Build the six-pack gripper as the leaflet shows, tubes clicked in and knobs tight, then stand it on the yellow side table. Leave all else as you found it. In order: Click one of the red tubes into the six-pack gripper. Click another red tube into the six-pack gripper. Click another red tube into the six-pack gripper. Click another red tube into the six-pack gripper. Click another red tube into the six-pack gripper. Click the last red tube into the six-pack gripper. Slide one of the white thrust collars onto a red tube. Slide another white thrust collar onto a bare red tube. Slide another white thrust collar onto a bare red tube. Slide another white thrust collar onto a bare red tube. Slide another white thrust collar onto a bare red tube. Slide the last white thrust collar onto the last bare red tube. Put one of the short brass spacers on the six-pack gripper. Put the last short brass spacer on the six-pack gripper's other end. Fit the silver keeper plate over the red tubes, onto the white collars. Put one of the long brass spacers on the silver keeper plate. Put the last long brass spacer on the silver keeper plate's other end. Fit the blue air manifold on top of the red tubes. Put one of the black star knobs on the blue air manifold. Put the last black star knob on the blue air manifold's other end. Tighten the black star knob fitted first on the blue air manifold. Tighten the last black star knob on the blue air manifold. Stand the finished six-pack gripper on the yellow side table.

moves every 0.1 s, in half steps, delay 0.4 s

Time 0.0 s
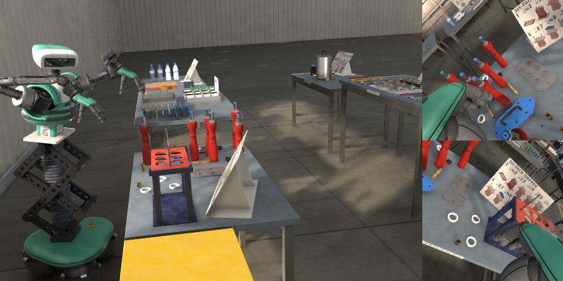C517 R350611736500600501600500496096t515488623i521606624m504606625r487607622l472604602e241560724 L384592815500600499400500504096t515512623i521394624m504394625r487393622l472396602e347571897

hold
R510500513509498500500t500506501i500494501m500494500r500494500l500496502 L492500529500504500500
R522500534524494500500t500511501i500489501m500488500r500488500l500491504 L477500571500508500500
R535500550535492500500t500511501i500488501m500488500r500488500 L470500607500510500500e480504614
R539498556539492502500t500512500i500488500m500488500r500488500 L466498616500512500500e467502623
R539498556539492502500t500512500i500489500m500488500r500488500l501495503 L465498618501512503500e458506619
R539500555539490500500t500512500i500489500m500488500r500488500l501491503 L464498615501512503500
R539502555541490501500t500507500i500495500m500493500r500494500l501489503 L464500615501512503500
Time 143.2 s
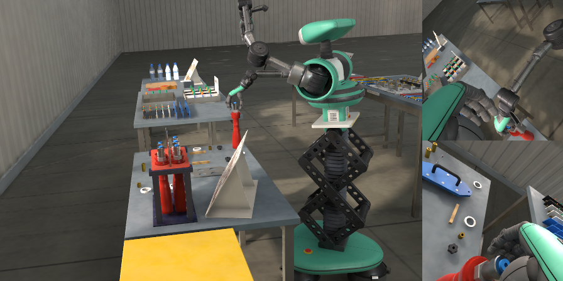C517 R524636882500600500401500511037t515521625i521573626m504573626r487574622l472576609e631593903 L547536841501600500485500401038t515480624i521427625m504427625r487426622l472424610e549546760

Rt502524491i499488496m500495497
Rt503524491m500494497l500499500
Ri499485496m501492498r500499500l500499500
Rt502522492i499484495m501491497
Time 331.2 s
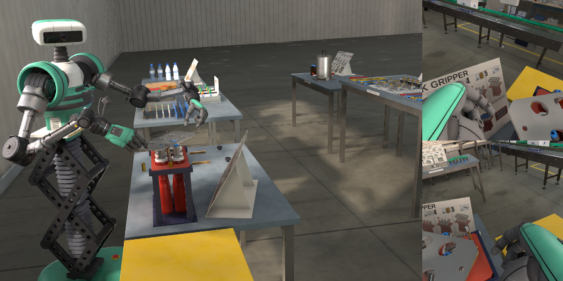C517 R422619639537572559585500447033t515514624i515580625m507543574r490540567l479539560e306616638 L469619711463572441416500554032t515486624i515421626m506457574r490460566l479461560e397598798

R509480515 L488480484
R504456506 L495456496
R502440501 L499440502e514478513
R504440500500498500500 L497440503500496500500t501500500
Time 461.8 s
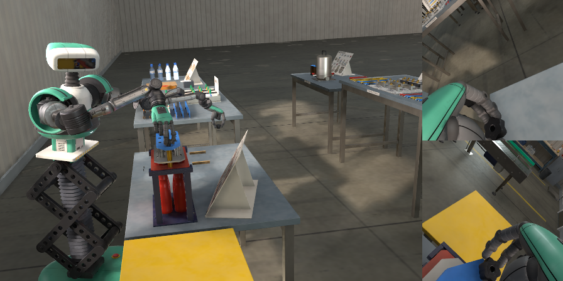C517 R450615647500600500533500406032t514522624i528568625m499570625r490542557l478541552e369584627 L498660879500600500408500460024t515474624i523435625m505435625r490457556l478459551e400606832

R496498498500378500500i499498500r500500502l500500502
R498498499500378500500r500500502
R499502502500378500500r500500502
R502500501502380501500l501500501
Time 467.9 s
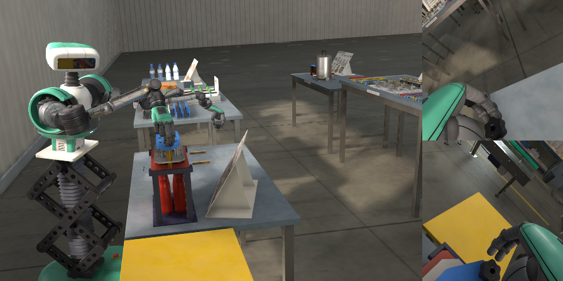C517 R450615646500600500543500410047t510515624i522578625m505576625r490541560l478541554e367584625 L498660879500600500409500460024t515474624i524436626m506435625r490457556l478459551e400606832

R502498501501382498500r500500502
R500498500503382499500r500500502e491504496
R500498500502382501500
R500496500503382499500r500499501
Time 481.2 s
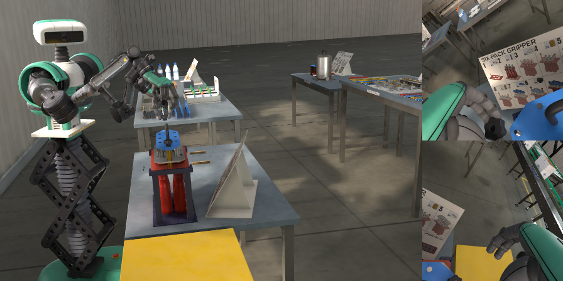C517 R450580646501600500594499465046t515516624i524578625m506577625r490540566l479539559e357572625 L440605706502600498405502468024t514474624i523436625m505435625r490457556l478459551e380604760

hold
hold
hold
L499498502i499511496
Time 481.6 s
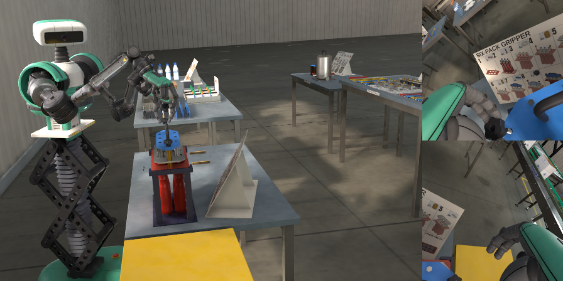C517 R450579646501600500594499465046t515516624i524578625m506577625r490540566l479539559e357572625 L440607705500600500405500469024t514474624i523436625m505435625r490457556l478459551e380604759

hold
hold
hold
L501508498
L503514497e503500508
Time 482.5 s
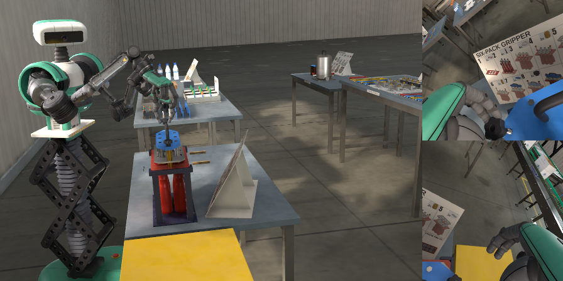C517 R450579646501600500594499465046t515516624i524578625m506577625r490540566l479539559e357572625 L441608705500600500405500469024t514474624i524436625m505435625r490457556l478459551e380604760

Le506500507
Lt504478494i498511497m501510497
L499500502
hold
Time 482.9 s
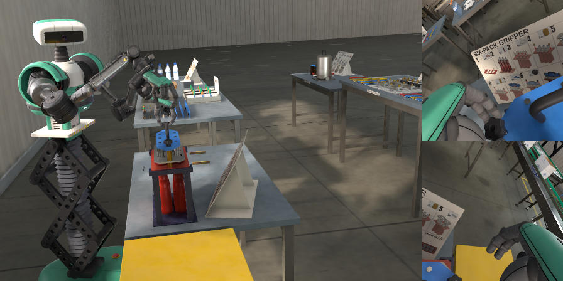C517 R450580646501600500594499465046t515516624i524578625m506577625r490540566l479539559e357572625 L441612704500600500405500468024t514474624i524436625m505435625r490457556l478459551e382604762

L500500500
L500502500
L500508500
L500512500e505502509
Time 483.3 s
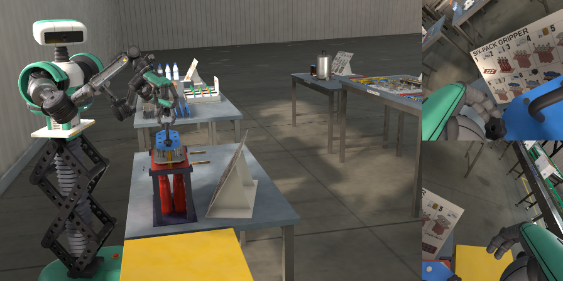C517 R450579646501600500594499465046t515516624i524578625m506577625r490540566l479539559e357572625 L441612704500600500405500469024t516474624i524435625m507435626r490457556l478459551e383604763

hold
hold
hold
L499500497500546500500e530500557
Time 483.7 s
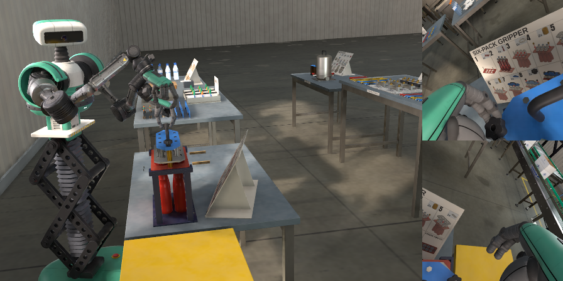C517 R450579646501600500594499465046t515516624i524578625m506577625r490540566l479539559e357572625 L441613705500600500405500468024t516474624i524436625m507435626r490457556l478459551e383605763

L499502497500592500500e558490615
L497502501500620500500e571470647
L497502501499614502500e553466624
L496502500499576502500
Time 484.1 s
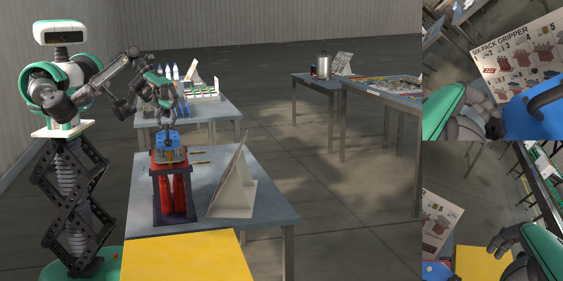C517 R450579646501600500594499465046t515516624i524578625m506577625r490540566l479539559e357572625 L441613704500600500403500477024t515474624i524436625m507435626r490457556l478459551e385605767

hold
L496502498499508502500
hold
hold
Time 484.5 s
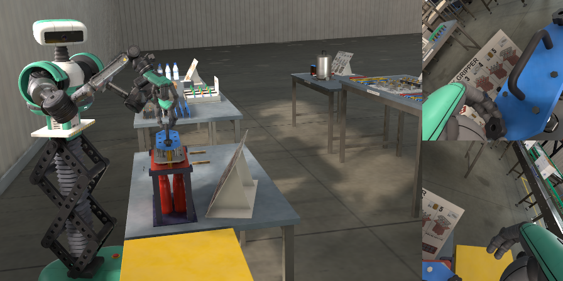C517 R450579646501600500594499465046t515516624i524578625m506577625r490540566l479539559e357572625 L442613705501600500410500543024t517474625i524436625m507435626r490457556l478459551e395600787

L495500502t501489497i499506498m500505498
L494498504t499500500i500501500m500501500
L497498503t500501500i500499500m500499500
L499498502t500502500i500499500m500499500
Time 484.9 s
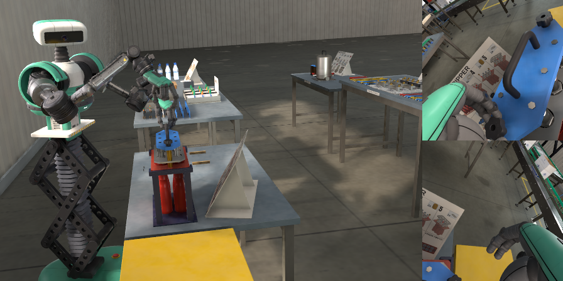C517 R450579646501600500594499465046t515516624i524578625m506577625r490540566l479539559e357572625 L441613705500600500413500549024t516474625i524435625m507435626r490457556l478459551e395600790

L502498501t500502500i499499500m500499500
L505498498t500503500i499498500m500498500
L506498496t499507500i499492499m500491499r500500503l500500502
L508500497t499512500i500486499m500487499r500501503l500501503
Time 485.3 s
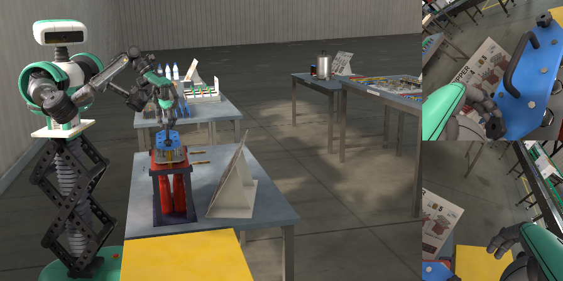C517 R450580646501600500594499465046t515516624i524578625m506577625r490541566l479539559e357572625 L441613705500600500413500549027t516475625i525433626m507433626r490457556l478459551e395600790

L506500496t499516499i500483499m500484499r500502507l501502506
L506498496t499513500i500486500m500487500r500501504l501502505
L506498496l500500503
L505498498t500503500r500500502l500500502
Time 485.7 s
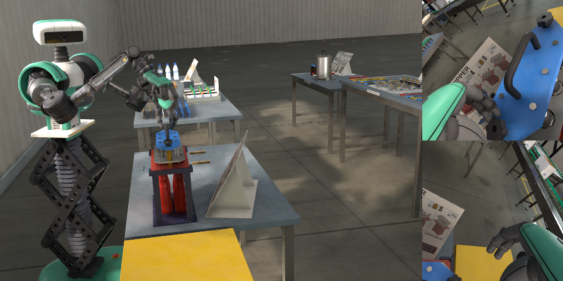C517 R450579646501600500594499465046t515516624i524578625m506577625r490540566l479539559e357572625 L442613704500600500413500549037t516480625i524428625m507427626r490458557l478459552e396599790

L505500498l500500502
L506500496r500500502l501501502
L506500496r500500502
L508500497
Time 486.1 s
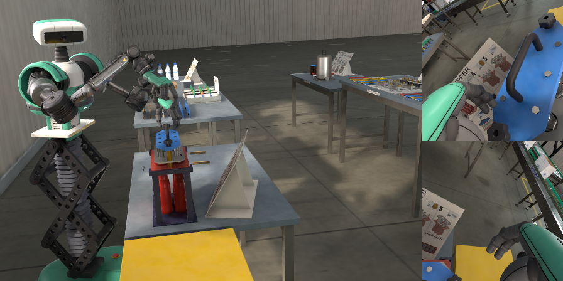C517 R450579646501600500594499465046t515516624i524578625m506577625r490540566l479539559e357572625 L444613704500600500413500549068t515495625i524412625m507412625r490459562l478460557e396599789

L524500506
L541500511r500501501
L550498505
L546498485t500497500
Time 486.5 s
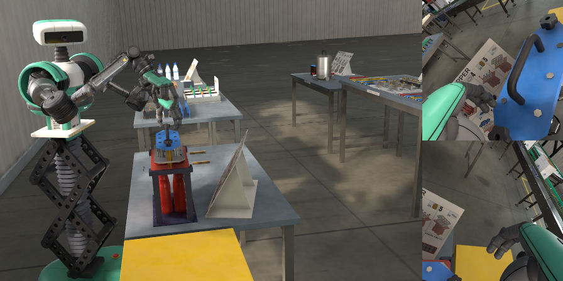C517 R450579646501600500594499465046t515516624i524578625m506577625r490540566l479539559e357572625 L445613703500600500413500549068t515495624i524412625m507412625r490459565l479461559e396598788

L529498465
L509500454t502493501
L483500455t505493501
L461500465t508496501
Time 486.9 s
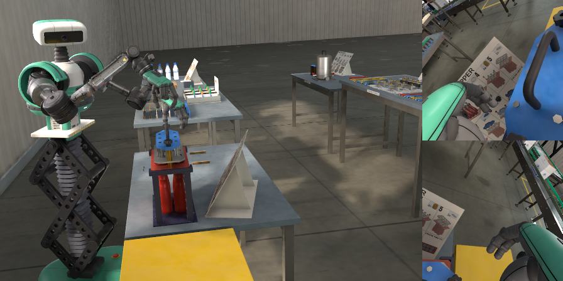C517 R450579646501600500594499465046t515516624i524578625m506577625r490540566l479539559e357572625 L452613704500600500413499549073t514499624i524412625m507412625r490460566l479461559e397596788

L449500486t509501501
L449502511t509508501
L464502537t504511500e497518540
L487502549t500512499
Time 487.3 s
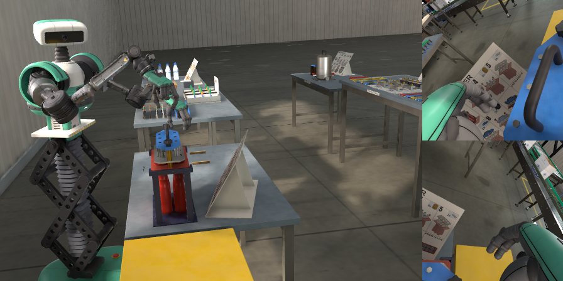C517 R450580646500600500594500465046t515516624i524578625m506577625r490540566l479539559e357572625 L453613696500600500413500549058t511485624i524412625m507412625r490460566l479461559e398594780

L514502548t496510499
L535504535t493507499
L545502511t492503500
L544500489t491498500
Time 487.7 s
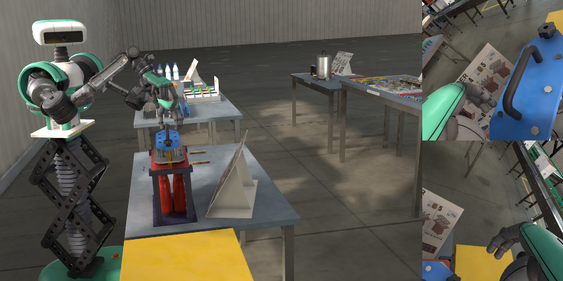C517 R449579645501600500594499465046t515516624i524578625m506577625r490540566l479539559e357572625 L446612700500600500413501549066t523492625i524412625m507412625r490460566l479461559e397597786

L528500466t493494500
L509500454t498492500
L485500454t502492501
L463500464t508494501
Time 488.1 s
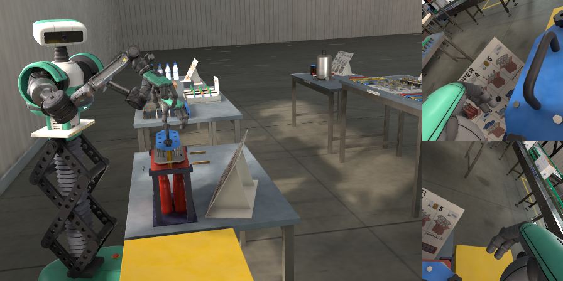C517 R449579646501600500594499465046t515516624i524578625m506577625r490540566l479539559e357572625 L453613703500600500413500549076t514503624i524412625m507412625r490460566l479461559e398595787

L449500486t512498501
L446502509t514505501
L461504533t512514501
R496496505500500500500 L483506549t504518501
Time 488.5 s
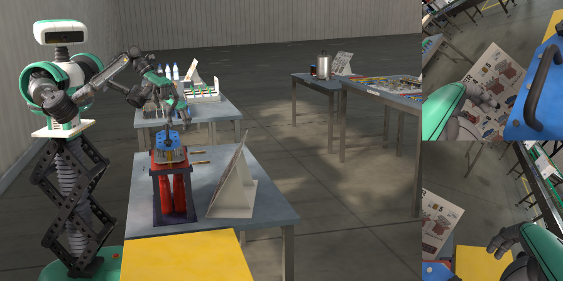C517 R450580646500600500594500465046t515516624i524578625m506577625r490540566l479539559e357572625 L453613696500600500413500549061t504487623i524412625m507412625r490460566l479461559e398593781

L513502550t499515500
L534502537t495511499
L545502511t494506499
L544502489t492499500
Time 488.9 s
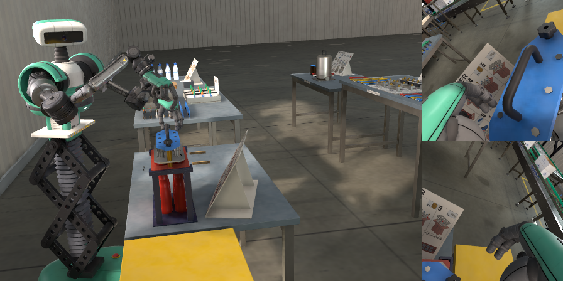C517 R449579645501600500593500465046t515516624i524578625m506577625r490540566l479539559e357572625 L446613699500600500413500549064t524491624i524412625m507412625r490460566l479461559e397597785

L530500467t492495500
L509500454t497491501
L483500453t502491501
L464500462t508492501
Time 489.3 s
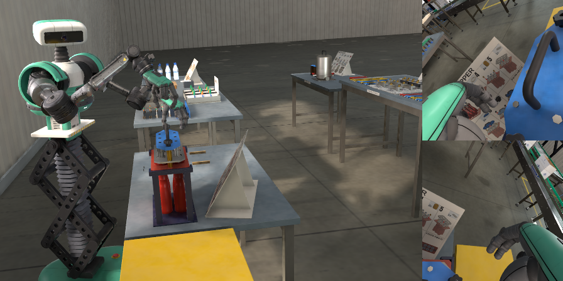C517 R450579646500600500594500465046t515516624i524578625m506577625r490540566l479539559e357572625 L453613704500600500413500549079t516506623i524412625m507412625r490460566l479461559e397596786

L448500484t514496502
L445502506t515504501e495518522
L459504532t513513501
L481506548t506518500
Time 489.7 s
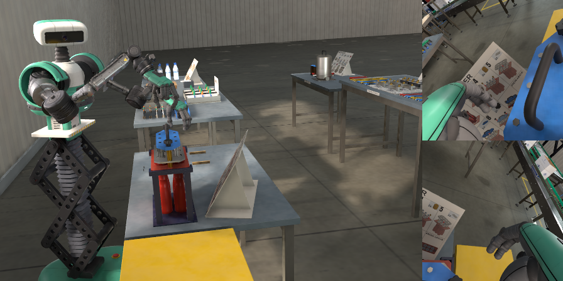C517 R450580646500600500594500465046t515516624i524578625m506577625r490540566l479539559e357572625 L454613697500600500413500549062t503489623i524412625m507412625r490460566l479461559e398594781

L513504550t499516500
L533504539t496512499
L546502514
L546500490t493499500
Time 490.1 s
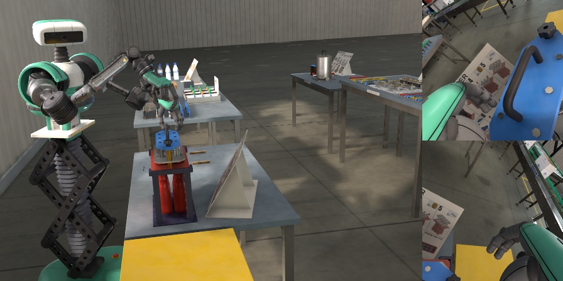C517 R449579645500600500593500465046t515516624i524578625m506577625r490540566l479539559e357572625 L446613699500600500413500549063t525490624i524412625m507412625r490460566l479461559e397597786

L531500465t492494501
L510500452t495491501
L484500452t500491501
L464500462t506491501
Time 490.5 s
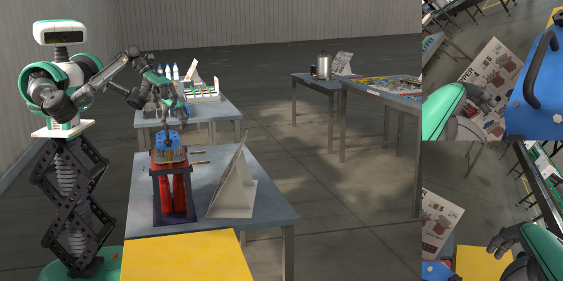C517 R449579647500600500594499465046t515516624i524578625m506577625r490540566l479539559e357572625 L453613704500600500413499549080t518507623i524412625m507412625r490460566l479461559e398596787

L450500485t512495501
L444502508t514503501
L453504536t512512501
L468506554t505517500
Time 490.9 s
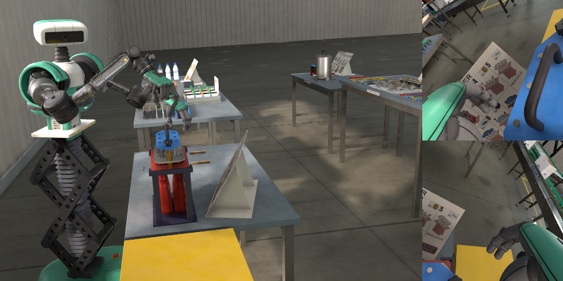C517 R450580646500600500594500465046t515516624i524578625m506577625r490540566l479539559e357572625 L454613696500600500413500549063t505489623i524412625m507412625r490460566l479461559e398594781

L486502546t498515500
Lt495510499
Lt494502500
Lt495497500
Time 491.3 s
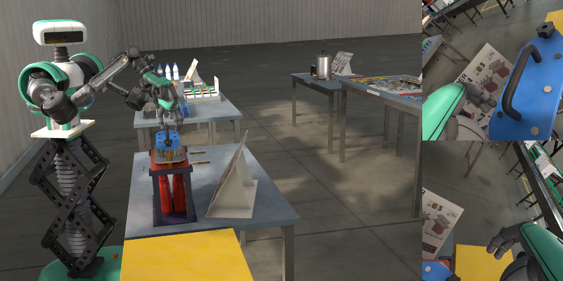C517 R449579645500600500594500465046t515516624i524578625m506577625r490540566l479539559e357572625 L445613700500600500413500549064t523491624i524412625m507412625r490460566l479461559e396598786

hold
hold
Lt499498500
hold
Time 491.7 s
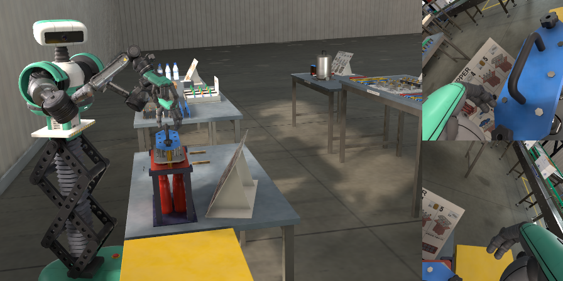C517 R450579646500600500594500465046t515516624i524578625m506577625r490540566l479539559e357572625 L445613703500600500413500549071t516498624i524412625m507412625r490460566l479461559e396599788

hold
L500500500
hold
hold
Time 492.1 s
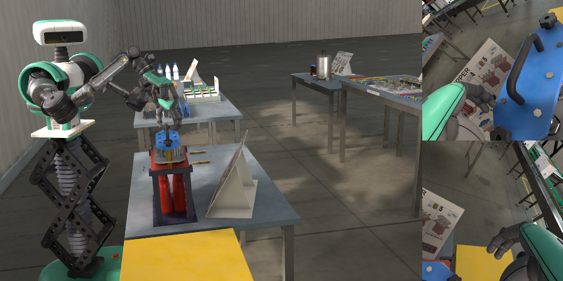C517 R450579646500600500594500465046t515516624i524578625m506577625r490540566l479539559e357572625 L444613703500600500413500549068t515495624i524412625m507412625r490460566l479461559e396599788

hold
L486500507t500494500i500506500m499505500
L474502510500494500500
L477502507500464500500t500494500m500505500e499498497
L490500502500432500500t500495500i500505500m500505500e516468479
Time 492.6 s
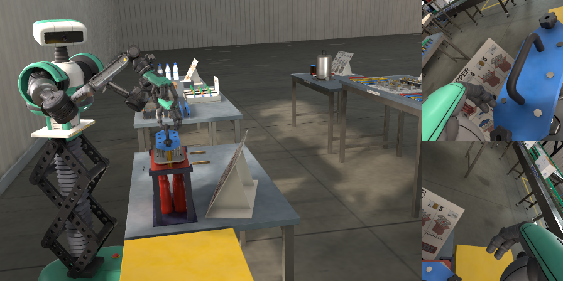C517 R450579646500600500594500465046t515516624i524578625m506577625r490540566l479539559e357572625 L444613703500600500413500549068t515495624i524412625m507412625r490460566l479461559e396599788

L498498499500412500500t500496500i500505500m500505500e531440465
L502500501502414501500t500496500i500505500m500505500e531432459
R501500498 L502500501502442501500t500496500i500505500m500505500
Lt500496500i500505500m500505500
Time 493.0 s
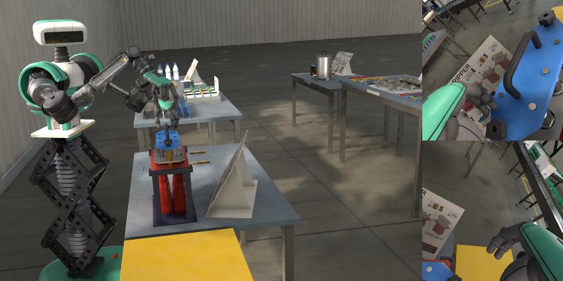C517 R450579646500600500594500465046t515516624i524578625m506577625r490540566l479539559e357571625 L441614705500600500406500535057t515489624i524417625m506417625r490460566l479461559e396598788

L499500502500496500500t500496500i500505500m500505500
L499498502t500496500i500505500m500505500
Lt500496500i500505500m500505500
Lt500496500i500505500m500505500
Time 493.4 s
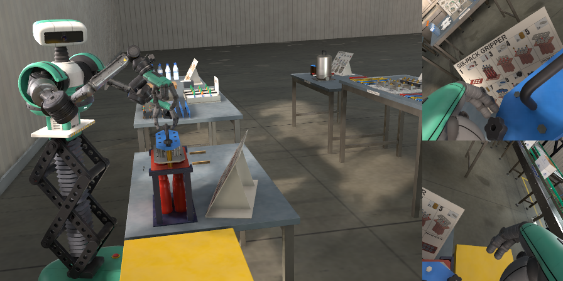C517 R450580646500600500594500465046t515516624i524578625m506577625r490540566l479539559e357572625 L441614704500600500401500487046t515484624i524424625m506423625r490460566l479461559e400589782

Lt500496500i500505500m500505500
Lt500496500i500505500m500505500
Lt500496500i500505500m500505500
L500500500500506500500t500501500i500501500m500501500
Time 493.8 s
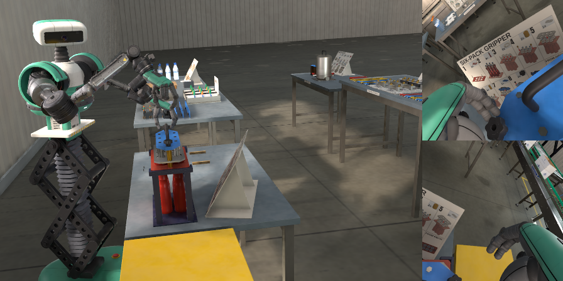C517 R450579646500600500594500465046t515516624i524578625m506577625r490540566l479539559e357572625 L441614705500600500401500487035t515480624i524430625m506429625r490460566l479461559e400589782

L500500500500546500500t501485497i499507498m500507497r500500499l500500499e507496543
L498500499500590500500t503470490i498514495m499514493r500500497l500500498
L497500503500616500500t504464486i498516494m499517492l501500497
L498500504497620501500t504462484i497517493m499518491r500500497
